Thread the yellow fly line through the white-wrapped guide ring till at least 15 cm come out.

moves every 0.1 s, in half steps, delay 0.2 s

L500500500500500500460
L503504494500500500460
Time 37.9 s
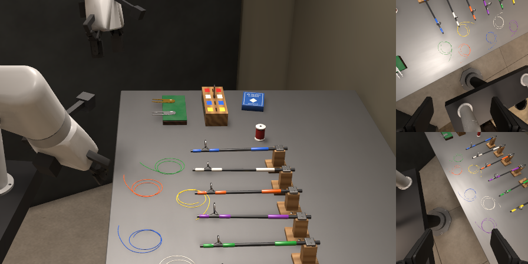C528 R452658507519584551592503461089e335615461 L452651625512595472461478410089e343620655

L510510488501498499460
L521526472502496496460
L535540456503494492460
L544554442505492490471
L553562431506490489500
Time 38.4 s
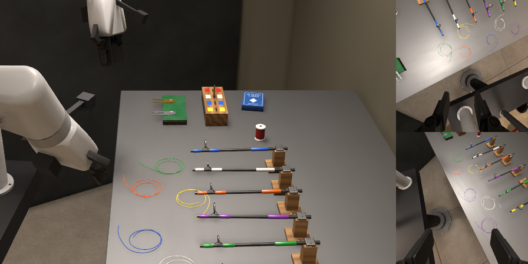C528 R452658507519584551592503461089e335615461 L455654621514595473462480410034e344620655

L555566427506490486500
L556568426506490486500
L558568424505490485500
L558568424505490485500
L556568428503490486500
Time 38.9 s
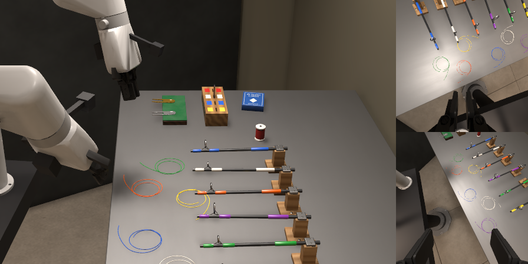C528 R452658507519584551592503461089e335615461 L468670605525595479468488406013e350616649

L555570430503490486500
L554574438505490485500
L553578445503490483500
L552584459502490485500
L548586472502490485500
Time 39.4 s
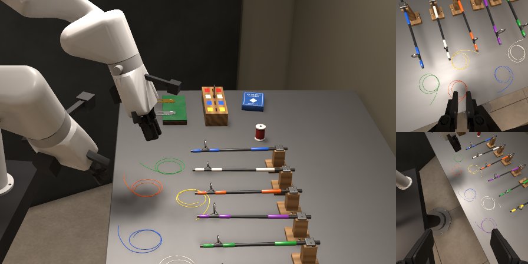C528 R452658507519584551592503461089e335615461 L480685590535592485474494404013e362613638

L544586483503490486500
L539582491503492486500
L531570498502494490500
L520550501500496492500
L513524499
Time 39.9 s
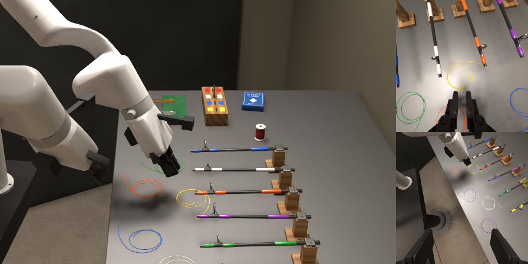C528 R452658507519584551592503461089e335615461 L493707583547588491482500402013e377613627

L504512502
hold
L500502500
hold
hold
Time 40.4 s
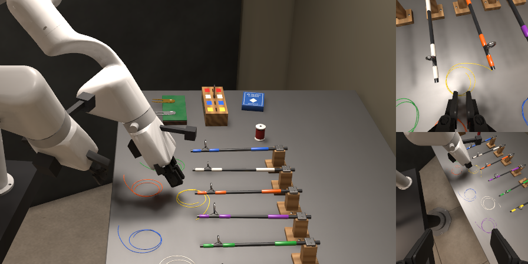C528 R452658507519584551592503461089e335615461 L495712583549587492484500401013e382614624

hold
L506504500
L513512502
L523522504
L528528504
L525526504
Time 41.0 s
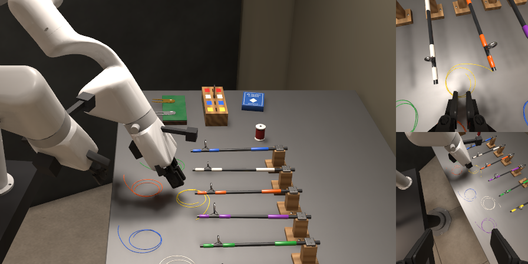C528 R452658507519584551592503461089e335615461 L496713583549587492484500401013e384614623

L520520504
L511508500
L504504499500498500500
hold
L500500500
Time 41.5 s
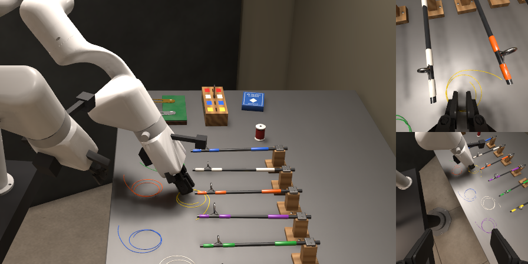C528 R452658507519584551592503461089e335615461 L501718584549587492484500401013e390616620

hold
L499504501
L499508501500502500500
L499510501
L500512500
L499512499
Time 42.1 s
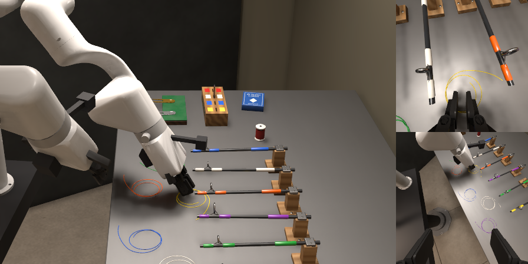C528 R452658507519584551592503461089e335615461 L501719584549587492484500401013e390617620

L497512500
L500510500
L500510500
L500500500
hold
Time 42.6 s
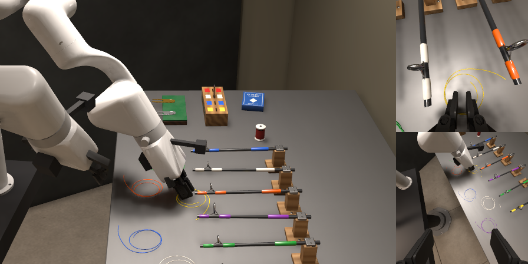C528 R452658507519584551592503461089e335615461 L501721584549587492484500401013e391617619

hold
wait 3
L482500489500506500500
L461502476501512501500
L436502458501518501500
L424502451500522503500
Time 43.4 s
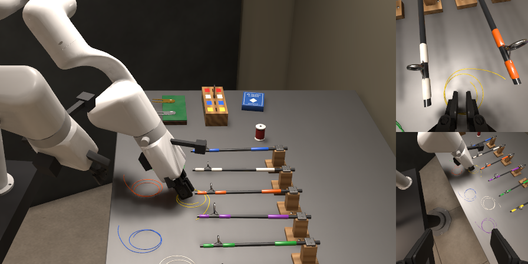C528 R452658507519584551592503461089e335615461 L501721584549587492484500401013e391617620

L414502455500524503500
L411502460500526500500
L406502467500526500500
L406502476500524500500
L404500480500524500500
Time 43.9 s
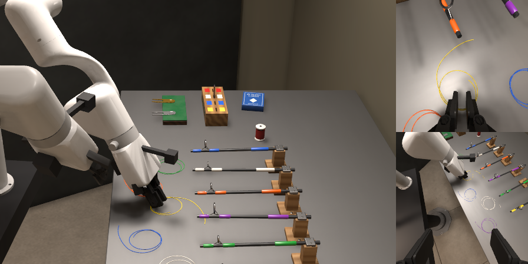C528 R452658507519584551592504461089e335615461 L482721573546587483465500406013e382614623

L413496483499522499500
L451480488499514499500
L492466494499506501500
L513470499
hold
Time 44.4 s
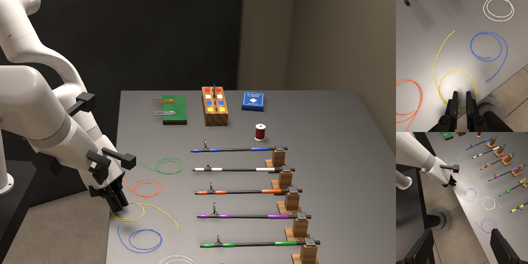C528 R452658507519584551592504461089e335615461 L462721568543587475449501414013e369612631

L500498500500500500500
hold
hold
L508500500504504502500
L518500499510508505500
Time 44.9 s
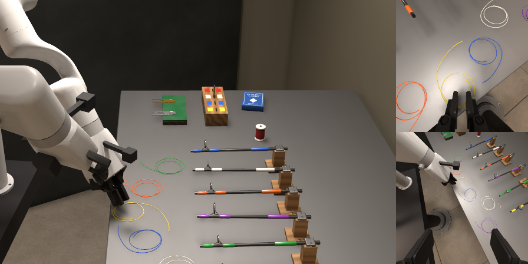C528 R452658507519584551592504461089e335615461 L462716568542587474448500415013e367612633

L531500495515514508500
L538502494521520513500
L546500493523524516500
L548498493522526518500
L547500492522528518500
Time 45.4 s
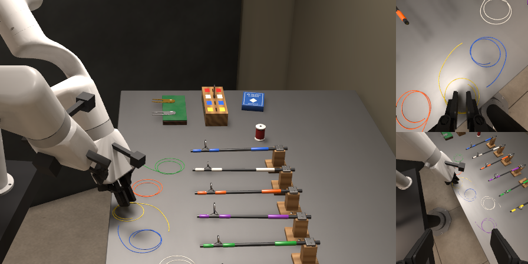C528 R452658507519584551592503461089e335615461 L466716568538590478442504419013e372612630

L547502495522528518500
L546506493521528519500
L546508493519528520500
L544514494518528522500
L540516493516528520500
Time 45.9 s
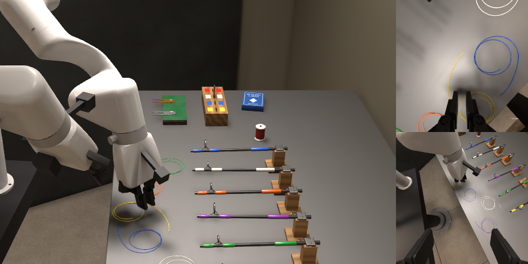C528 R452658507519584551592503461089e335615461 L479717566518598490422508437013e384615619

L531518495514524517500
L526514498509518513500
L514508498
L506504500503504503500
hold
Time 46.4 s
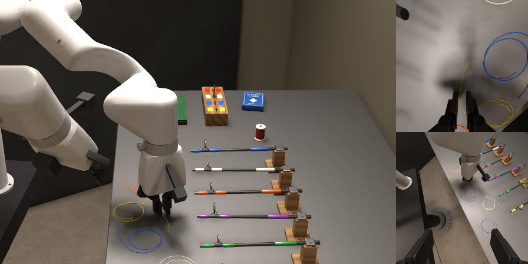C528 R452658507519584551592503461089e335615461 L488720565501600500410501456013e397622608

hold
L500500500
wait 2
L500502500
L499504501
L499508501
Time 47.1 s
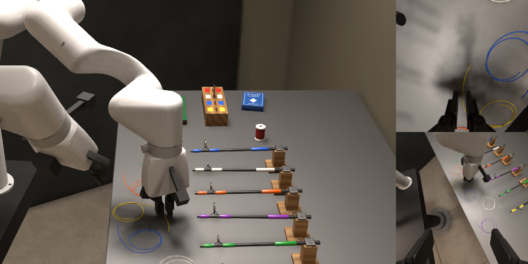C528 R452658507519584551592503461089e335615461 L489721565500600501410500457013e398623607

L497510500
L499510499
L500510500
L500500500
hold
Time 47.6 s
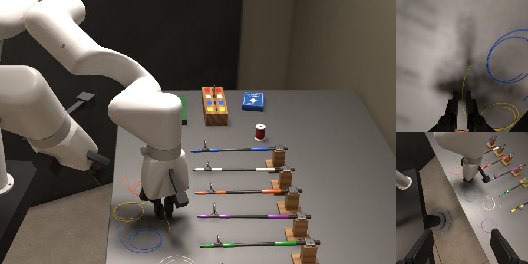C528 R452658507519584551592503461089e335615461 L488722565500600501410500457014e399623607

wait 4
L500502500
L500504500500500500486
L500506500
hold
L501504501
hold
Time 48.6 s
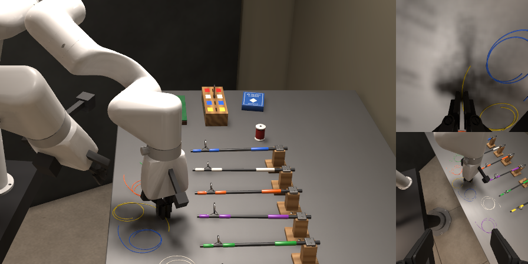C528 R452658507519584551592503461089e335615461 L488723564500600501409500458000e399623607

hold
L501502501
L500496503497496497500
L497488503492490494500
L493476504486484488500
L491468503481480485500
L490466504479478484500
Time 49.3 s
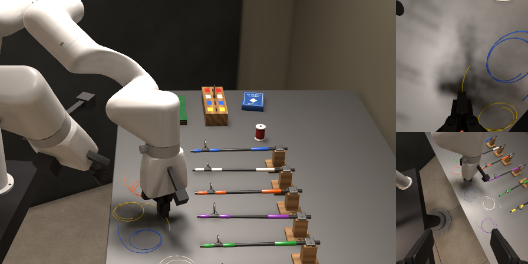C528 R452658507519584551592503461089e335615461 L488721565502600498411501454000e397622608

L491466505478478485500
L490466504478478485500
L490466504476478486500
L493472504481482488500
L496480504485486492500
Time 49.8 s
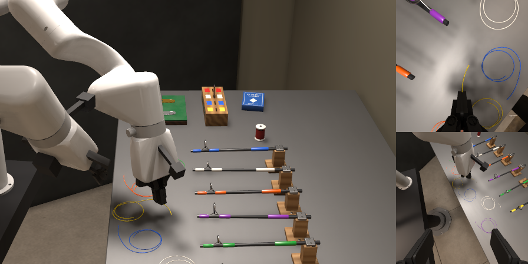C528 R452658507519584551592504461089e335615461 L486714566515598484420502440000e388616617

L497490503490492495500
hold
hold
hold
hold
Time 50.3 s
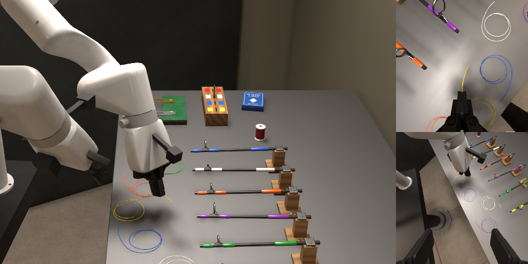C528 R452658507519584551592504461089e335615461 L485709566523594475427500432000e382614622

hold
L499500499
L500500497
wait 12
L500498508501490501500
L501494518501478504500
L502490537503458509500
